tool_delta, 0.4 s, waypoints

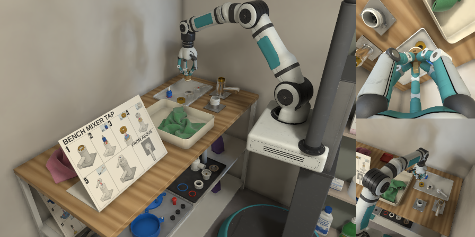R 49 658 1541, 0 100 1, -79 0 61, 16, tips 0 -15 145, 15 -5 145, 10 13 145, -10 13 145, -15 -5 145. Base. Camera 871, 0 53 85, 100 1 0

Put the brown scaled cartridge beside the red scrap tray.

R615538509500500541509t500529478i461512465m477467465r524467464l537512466 B500500500
